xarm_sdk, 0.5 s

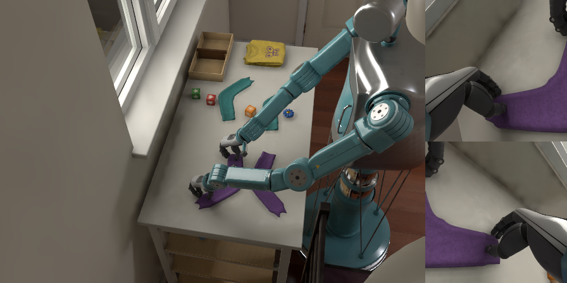R 528 29 17, -7 3 -100, 92 -38 -7, 26, tips 15 26 125, 21 68 126, 4 67 125. L 611 222 16, -7 3 -100, -92 39 7, 25, tips 15 -27 124, 21 -66 125, 4 -68 125. Base. Camera 371 1108 1423, 13 -63 -77, -99 -14 -6
right.set_servo_cartesian([528.0, 29.1, 16.6, -175.8, 0.2, 67.4])
right.set_gripper_position(234)
right.move_thumb(14.7, 26.2, 124.6)
right.move_index(21.3, 67.7, 125.8)
right.move_middle(4.3, 67.4, 125.2)
left.set_servo_cartesian([611.1, 222.5, 15.7, 175.9, 0.0, -112.9])
left.set_gripper_position(219)
left.move_thumb(15.3, -26.8, 124.0)
left.move_index(21.0, -65.6, 125.1)
left.move_middle(4.0, -67.5, 125.1)
base.move(0.0, 0.0, 0.0)

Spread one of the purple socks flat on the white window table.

right.set_servo_cartesian([527.8, 29.3, 14.4, -175.7, 0.1, 67.5])
right.set_gripper_position(145)
right.move_thumb(14.7, 32.2, 124.6)
right.move_index(21.3, 61.1, 125.7)
right.move_middle(4.3, 62.7, 125.9)
left.set_servo_cartesian([609.7, 223.4, 14.0, 175.6, 0.0, -112.9])
left.set_gripper_position(162)
left.move_thumb(15.3, -30.8, 124.0)
left.move_index(20.9, -61.9, 125.3)
left.move_middle(4.0, -62.5, 125.1)
base.move(0.0, -0.1, 0.0)
